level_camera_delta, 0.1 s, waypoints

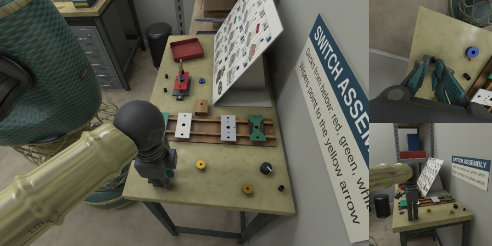R -100 502 201, 0 100 0, 12 0 99, 18. Camera 521, -7 80 60, 100 8 0

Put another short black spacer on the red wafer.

R500499501500500500490
